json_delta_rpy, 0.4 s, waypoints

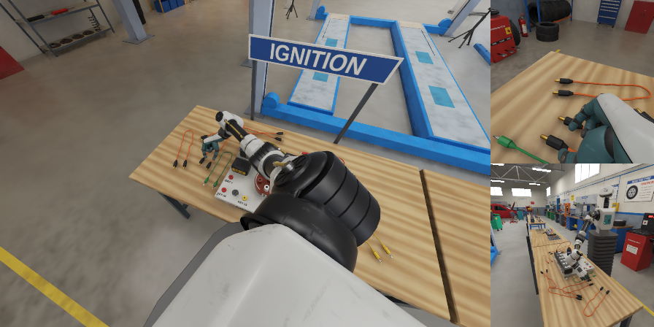R 498 -356 53, -18 48 -86, 94 34 -1, 17, tips 15 25 124, 15 69 125, 7 44 74, -10 41 66, -22 39 59. Base. Head -52 55. Camera 36 -62 736, 35 -45 -82, -79 -61 0

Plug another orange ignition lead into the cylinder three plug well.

{"arm": {"position": {"x": -4.7, "y": 20.0, "z": -40.5}, "rotation": {"roll": 0.0, "pitch": 0.0, "yaw": -3.9}, "thumb": {"thumb_x": -0.2, "thumb_y": 0.1, "thumb_z": -0.1}, "index": {"index_x": -0.1, "index_y": -0.3, "index_z": 0.0}, "middle": {"middle_x": -0.1, "middle_y": 0.2, "middle_z": -0.5}, "ring": {"ring_x": 0.0, "ring_y": 0.2, "ring_z": -0.3}, "little": {"little_x": 0.6, "little_y": -0.1, "little_z": -0.7}}, "base": {"forward": -0.1, "left": 0.0, "turn_left": 0.0}}
